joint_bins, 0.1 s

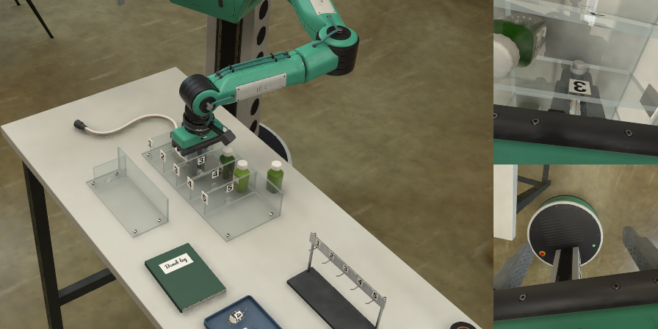R joints 99 43 -73 129 110 -103 89, 396 -152 197, 0 0 -100, 0 -100 0, 110. L joints 87 44 -89 77 88 -88 -82, 697 327 23, 0 -1 -100, 91 -42 0, 12. Torso joints 551. Base. Camera 1880 1002 1183, -70 -32 -64, -47 88 7

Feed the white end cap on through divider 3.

128 128 128 128 128 128 128 255 128 128 128 127 128 128 128 66 128 128 128 128
